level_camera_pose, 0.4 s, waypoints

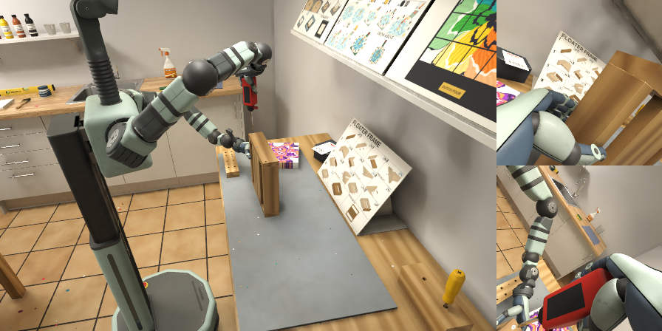R -32 379 1149, -7 99 14, -37 -16 92, 27, tips -15 17 97, 17 52 104, 5 61 105, -13 60 102. L -5 664 1152, 22 9 -97, -98 0 -22, 52, tips 12 -7 105, 17 -71 105, 3 -71 106, -11 -72 103. Base. Camera 816, -3 53 85, 100 7 0
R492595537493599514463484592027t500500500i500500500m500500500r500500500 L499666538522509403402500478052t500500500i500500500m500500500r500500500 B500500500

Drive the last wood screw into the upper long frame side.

R492594537493599515463484592011t530548479i500478488m498483494r503493498 L499666538522508403402500478037t504460489i500525495m501513497r501506499
